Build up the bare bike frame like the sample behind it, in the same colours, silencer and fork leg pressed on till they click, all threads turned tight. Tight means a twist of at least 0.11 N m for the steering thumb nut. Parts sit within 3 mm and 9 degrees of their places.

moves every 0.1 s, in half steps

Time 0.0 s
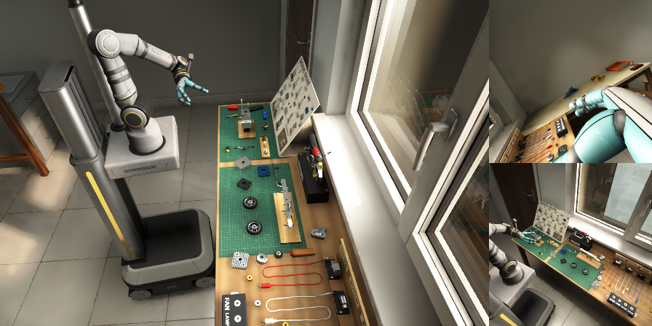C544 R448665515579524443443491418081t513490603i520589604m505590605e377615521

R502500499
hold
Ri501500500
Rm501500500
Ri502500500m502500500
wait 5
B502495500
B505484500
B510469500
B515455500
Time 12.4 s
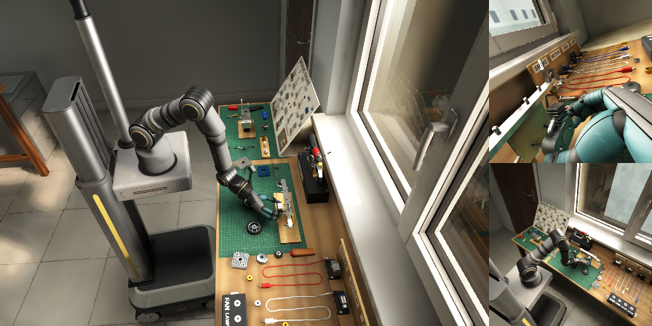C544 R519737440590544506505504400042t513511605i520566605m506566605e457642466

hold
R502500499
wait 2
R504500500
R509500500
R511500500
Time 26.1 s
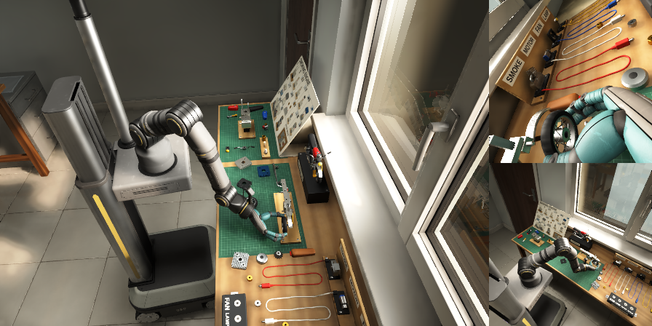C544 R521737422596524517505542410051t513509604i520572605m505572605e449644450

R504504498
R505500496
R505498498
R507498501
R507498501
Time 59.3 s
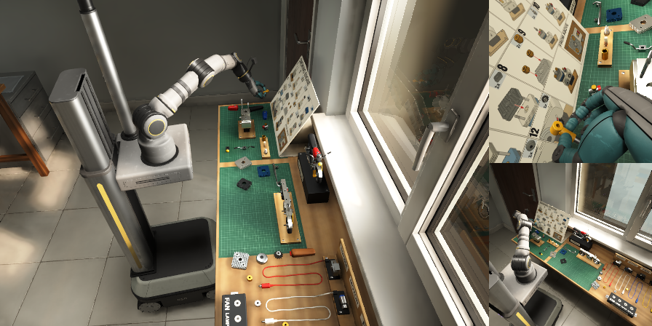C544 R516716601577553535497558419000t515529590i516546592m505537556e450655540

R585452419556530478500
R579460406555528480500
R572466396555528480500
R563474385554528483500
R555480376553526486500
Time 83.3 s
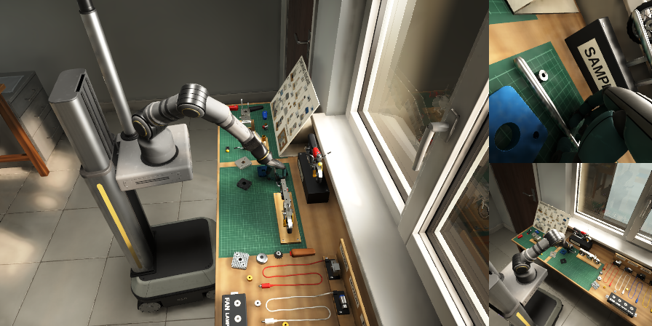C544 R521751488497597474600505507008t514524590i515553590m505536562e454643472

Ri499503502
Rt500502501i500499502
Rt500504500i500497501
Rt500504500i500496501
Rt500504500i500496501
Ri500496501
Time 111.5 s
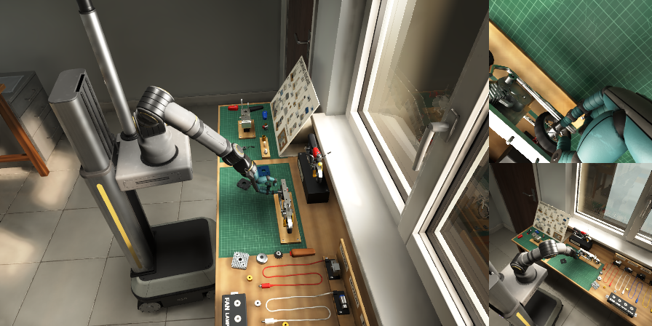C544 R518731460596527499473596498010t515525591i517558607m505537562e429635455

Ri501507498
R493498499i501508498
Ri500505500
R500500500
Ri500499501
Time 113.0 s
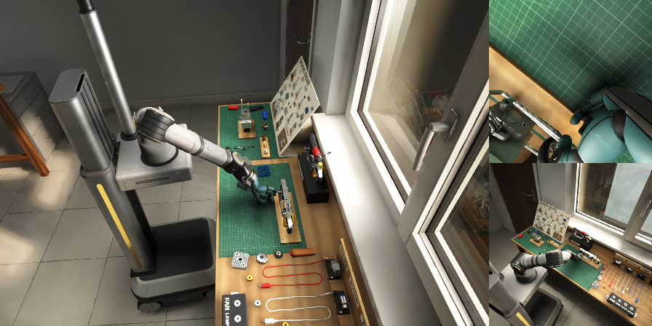C544 R519740455596523486477597499005t515529589i515556590m505537561e429646446

R526512495t500499499i501494499m500499500
R529504501t500507496i502488495m500500499
R525500502t500497501i500499501m500500501
R516500502t501507498i501493498m500500499
Rt500494504i499506504m500500501
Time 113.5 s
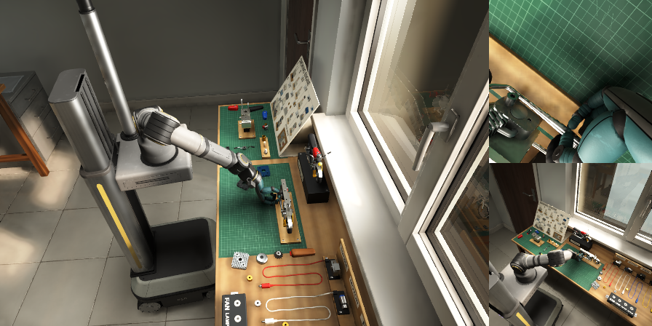C544 R523740455596522485478597498001t515530588i516549589m505537561e433649446

Rt499494503i499506503m500500501
Rt499493503i499507503
Ri499507503
Ri499506502
hold
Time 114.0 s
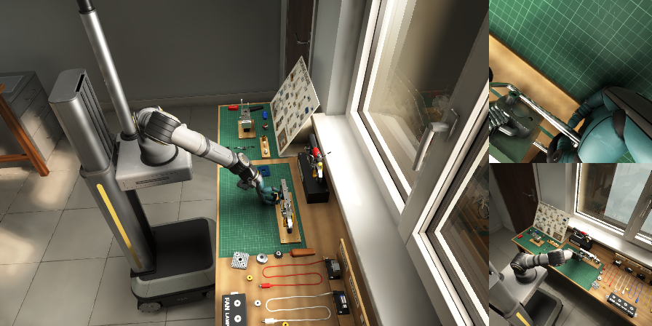C544 R523740455596522485477597498007t515526590i515553592m505537563e433649447

Ri499506501
Rt500502501i500496501
Rt500503501i500495500
hold
Rt500503500i501494499
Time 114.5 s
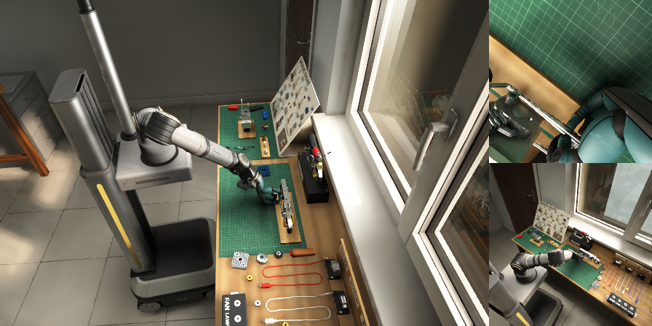C544 R523741455596522485477597498003t515528591i515549592m506537563e433649447

Rt500503500i500499499
hold
Rt500499500i501498499
Rt500501499i501495498m500500499
Rt500502498i501494497m500500497
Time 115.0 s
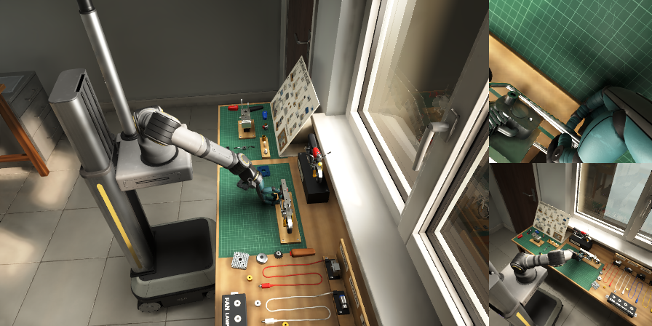C544 R523741455596522485478597498001t515529590i516548592m506537562e433649446

hold
Ri501495498m500500497
R498498501m500500497
R496498500
R496498500m500500497
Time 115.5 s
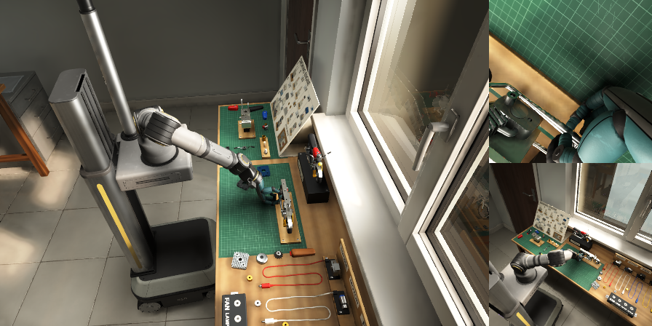C544 R523741455596522485478597498000t515529590i516548592m506537558e433649446

R496498500
R496500500m500500497
hold
Rm500501498
Rt500503499i501494497
hold
Rt500502500i500497499
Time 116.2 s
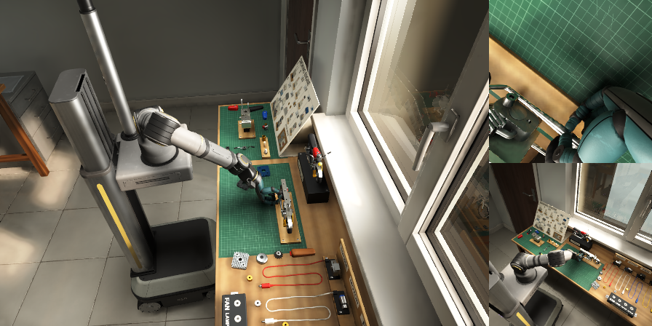C544 R523741455596522485478597498001t515529590i516547592m506538554e432649446

R498498501t500501500i500501500m500499500
Rt500499500
Rt500498499i500502499
Rt500497499i500502499
Rt500497500i500503500
Rt500498500i499505500m500500503
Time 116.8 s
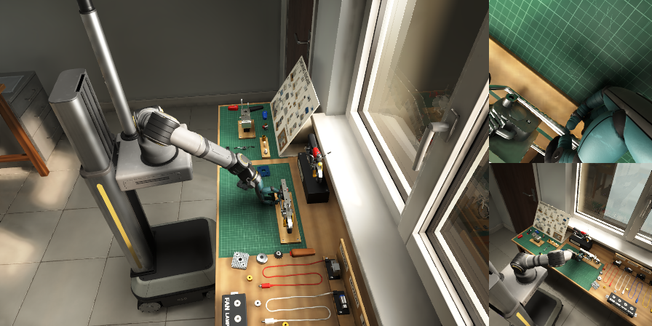C544 R522741455596522485478597498004t515527590i516550592m506537554e432649446

Rt500500501i499503500m500500505
R500498500m500500505
R494498501m500500505
R487498501
R474498500
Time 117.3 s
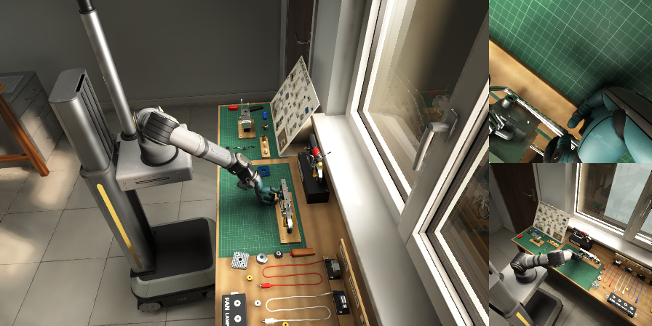C544 R521740455596522485478597498006t515526591i515553592m506536560e432649446

R472496501m500500502
hold
R492498501
hold
hold
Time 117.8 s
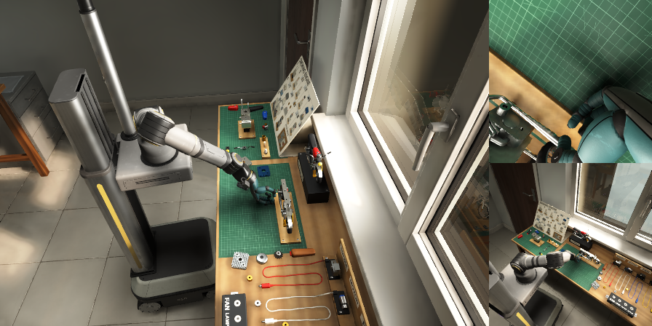C544 R518740455596522485478597498006t515526591i515553592m506536562e429648445

R487492501
R478482501
R477462502
R485450500
R494460501
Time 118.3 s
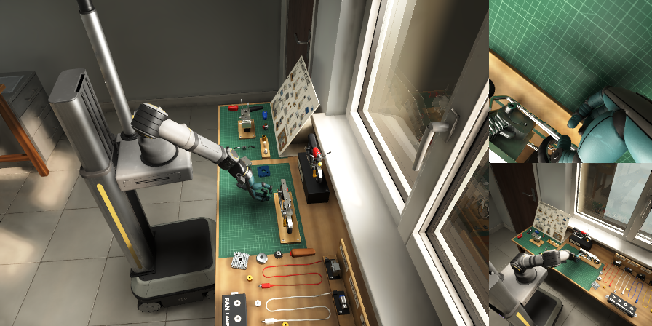C544 R514734455596522485478597498006t515526591i515553592m506536562e425642447

R498478501
hold
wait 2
Rt500499501i500501502
Rt500493507i499509509m499501510
Rt499480513i500522513m498511528
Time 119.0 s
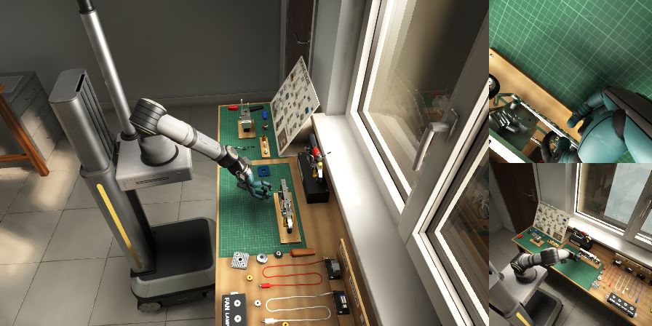C544 R514732455596522485478597498011t515523594i514558598m505536567e424640449

Rt500469512i504531510m499537540
Rt500472507i504525504m500549533
Rt499481501i505514500m501542517
Rt498490499i503507499m502525503
Rm501511499
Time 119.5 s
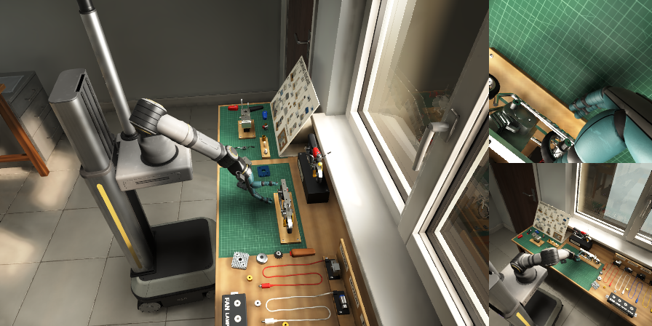C544 R514732455596522485478597498081t513491604i519588605m505587606e424640449

hold
R500492500m500502500
R500474500
R500464500
R501470502
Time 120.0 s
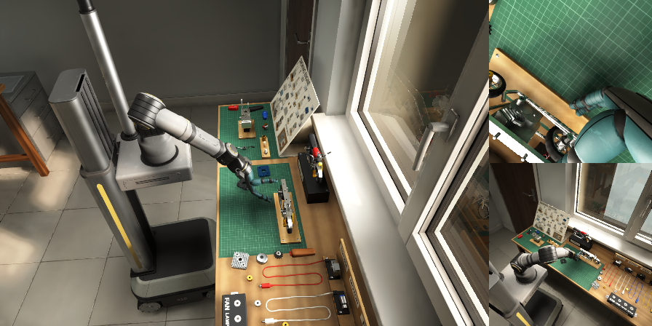C544 R514728455596522485478597498081t513489603i520589604m505590605e423636451

hold
hold
hold
hold
B501506500
B503518500
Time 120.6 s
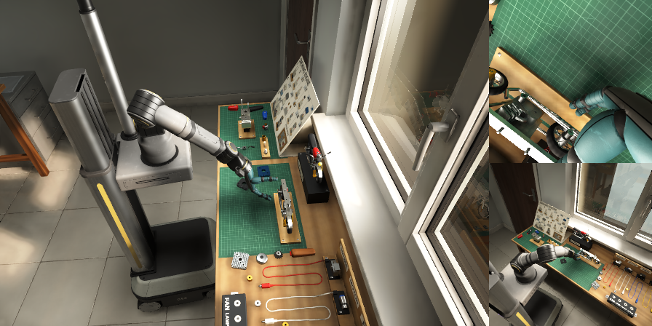C544 R514727456596522485478597499081t513489603i520589604m505590605e423635453

B505533500
B506546500
B508556500
B509562500
B509562500
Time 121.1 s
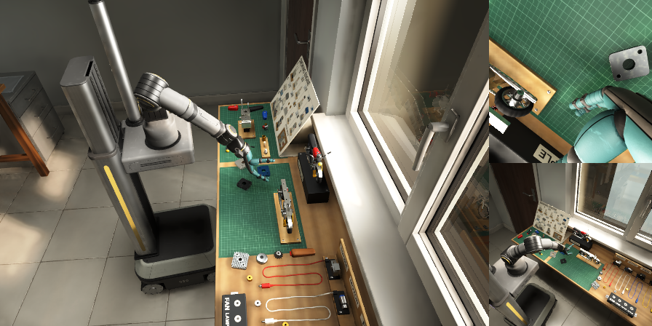C544 R513727483596522485478597498081t513489603i520589604m505590605e422635477

B508559500
B507551500
B506540500
B504525500
hold
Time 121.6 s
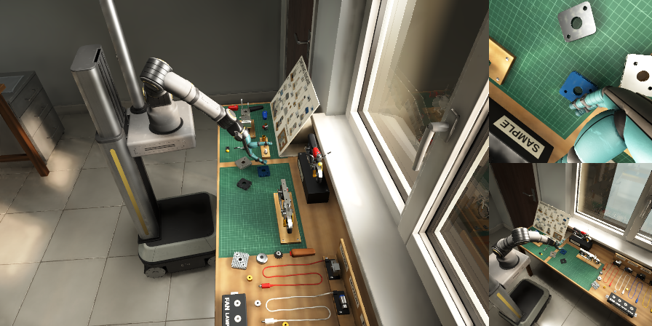C544 R512727504596522485478597498081t513489603i520589604m505590605e421635501

hold
hold
hold
hold
hold
hold
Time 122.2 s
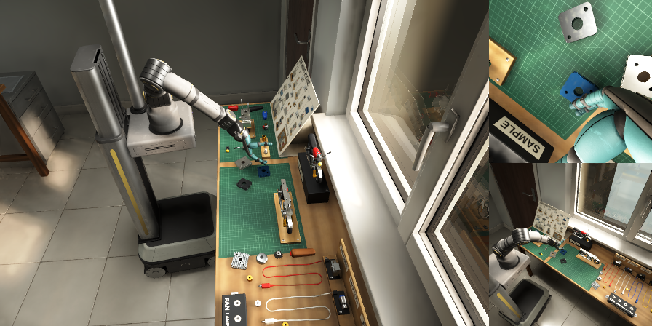C544 R512727503596522485478597498081t513489603i520589604m505590605e421635501

R501486502t500508501i500497501m500496500
R500470504t500513501i500491501m500491500
R499450513t500516501i500489501m500488500
R499436522t500513500i500488500m500488500
R497420543t500505500i500489500m500488500
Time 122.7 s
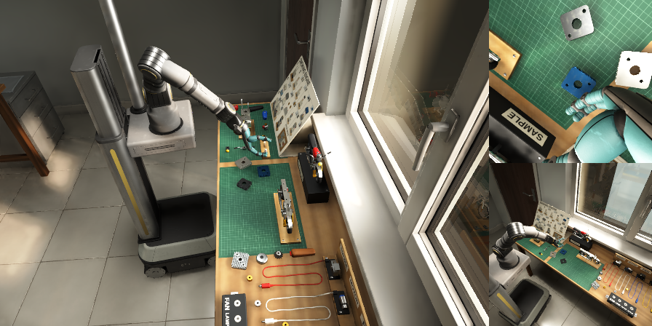C544 R511719506596522485477597498058t513506604i520576605m505577605e419628508

R500408559497498499500t500502500i500495500m500493500
R518402562485490496500t500508500m500497500
R545400552472478491500t500504500i500499500m500498500
R568402540458468484500t500502500i501500500m500499500
R581406534450462480500t500504500i500497500m500496500
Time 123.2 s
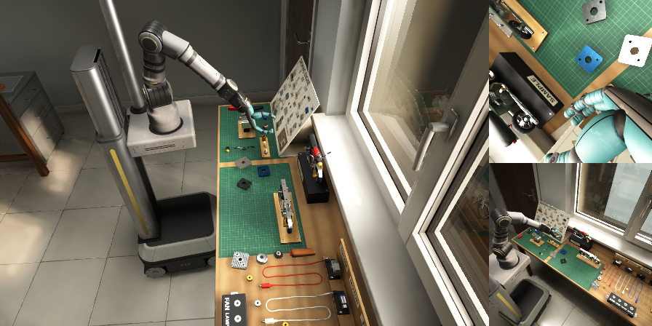C544 R518698517599514494485597479049t513510604i520572606m505571605e417616532

R587414534445458478500t500499500i500497500m500498500
R590420537444456477500t500504500i500499500
R590424541443456475500t500498500i500498500
R588428546444456472500
R584434557443456470500
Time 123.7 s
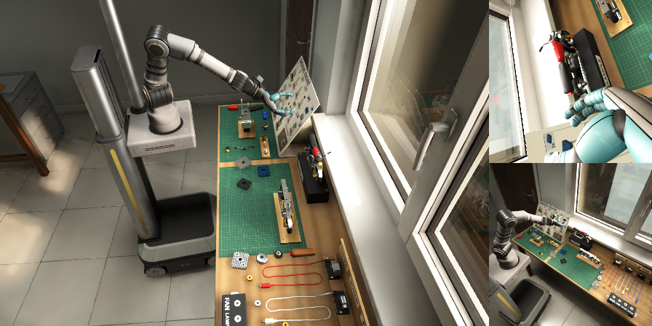C544 R537681527597501524514579441046t513511605i520569606m505569605e421618528

R578440568445454470500
R570446581447454469500
R563450588449452468500
R555456596448452466500
R548462599450450465500
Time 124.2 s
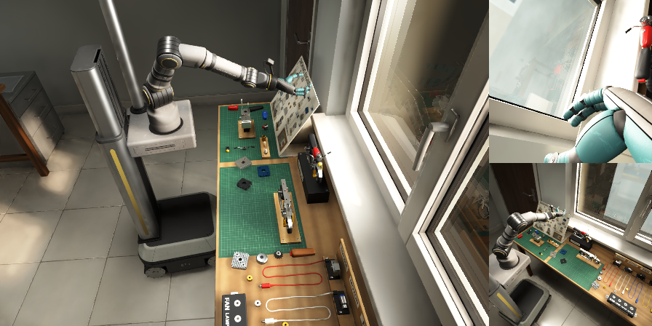C544 R551669546582496557552544427046t513510604i520568606m505569605e431625520

R540470605450450465500
R530476609452450464500
R518484616453448464500
R508494619454448465500
R498504621457448467500
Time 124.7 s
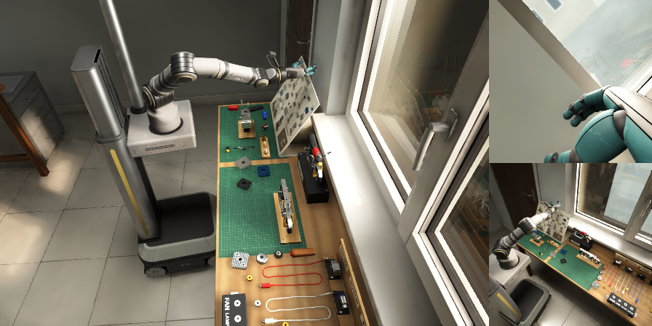C544 R555665571555503583583502445046t513510604i520568606m505569605e441636515

R490512622458448468500
R481518622460446468500
R475524616461446467500
R471526593468452472500
R474526570475462478500
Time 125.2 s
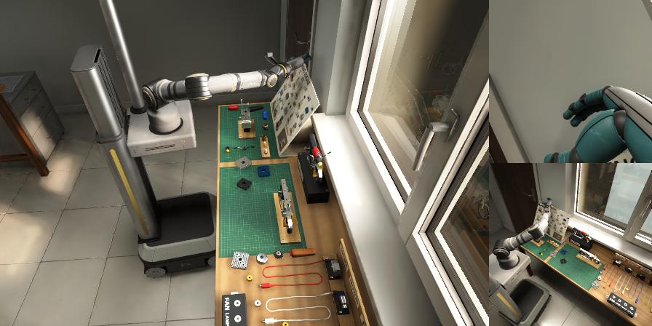C544 R550670596523520595594471483046t513510604i520568606m505569605e452653511

R476522554479470483500e522548501
R473524553479470483500
R462534567473462479500
R449548577467452475500
R439560584464444472500
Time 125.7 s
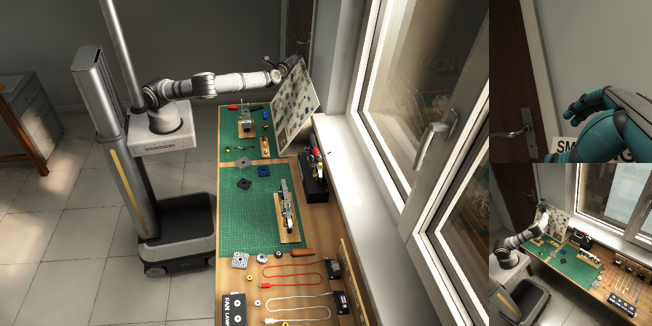C544 R542678610502535593589456515046t513510604i520568606m505569605e457655517

R432566580464440472500
R429572573464440472500
R427576563464440472500e522504565
R427582552464440472500e520512561
R425588544462440473500e520516561
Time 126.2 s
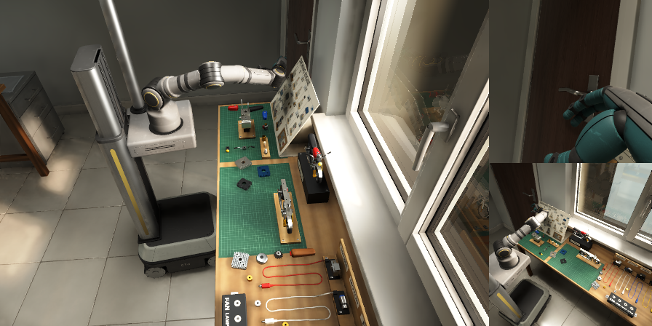C544 R526695624473561574561451562046t513510604i520568606m505569605e462654531

R426590535463440475500e517514564
R428594525461438476500e513510575
R429594512461438476500e509504586
R433594501461436476500e501502596
R437590486459436476500e495504594
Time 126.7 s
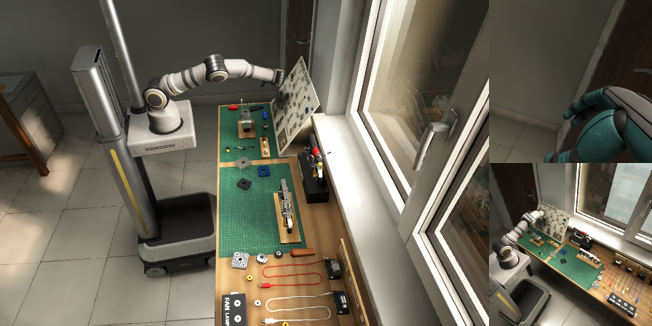C544 R510717626461584537517466593046t513510604i520568606m505569605e464656548

R443586475458436475500e494506590
R452580464459438476500e489508584
R461574460460442478500e485512581
R471564465466454482500e486514567
R481552471474466485500e488512551
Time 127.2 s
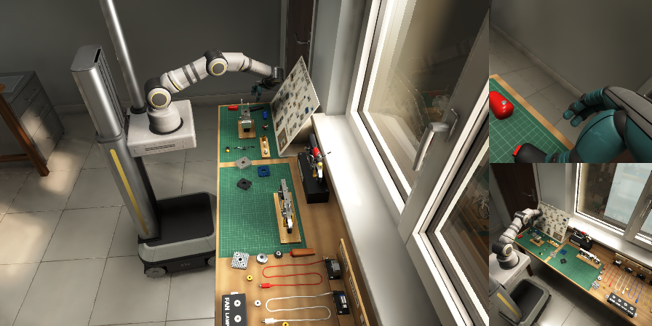C544 R501733618468595496473495596046t513510604i520568606m505569605e462658565

R490532482485480491500
hold
hold
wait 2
R499508498t500505500i500495500m500495500
R497520499
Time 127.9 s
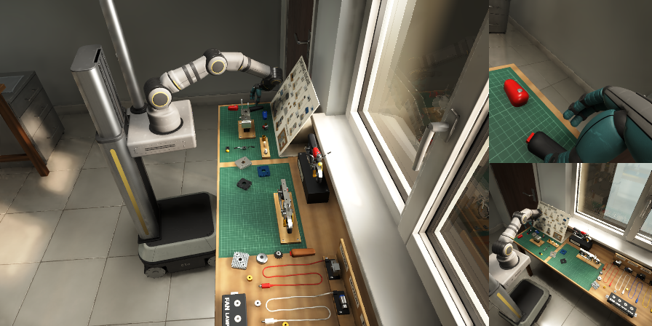C544 R500737617471595490467500594045t513511605i520568606m505568605e461659569

R496532500i500495500m500495500
R496536500i500499500m500499500
R496536500t500506499i500496499m500497499
R495534498t500501500i500498500m500499500
R495528498t500504499i500497499m500497499
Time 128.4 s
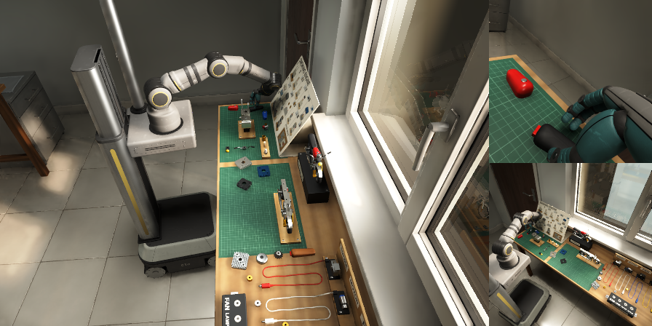C544 R499744617471595490467500594032t513518604i520562605m505563605e462663570

R497522497t500498500i500501500m500500501
R497512499t500499500
Rm500501500
hold
hold
Rt500504500i500496500m500495500
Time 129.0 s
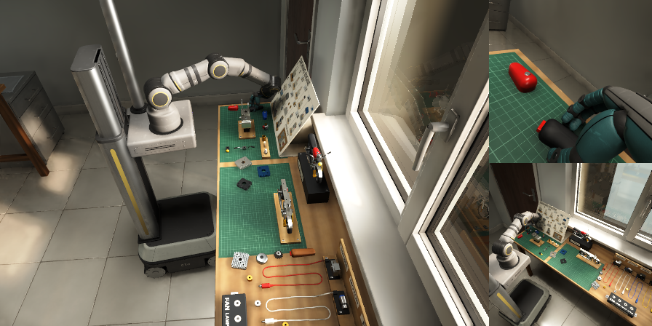C544 R499747617471595490467500594034t513517604i520562605m505563605e462664570

Rm500496500
Rt500504500i500496500m500496500
Rt500503500i500496500m500495500
Rt500503500i500496500
Rt500503500i500496500m500495500
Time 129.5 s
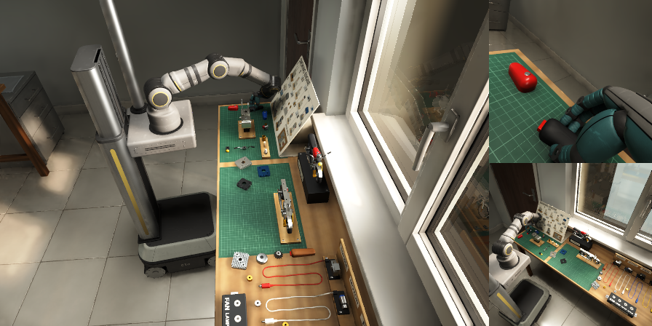C544 R499747617471595490467500594024t513521604i520557605m505557605e462664570

Rt500498500i500496500m501500500
Rt500504499i500499499m500498499
Rt501512497i499496499m500496498
Rt502519495i499494498m499492497
Rt502518495i499492498
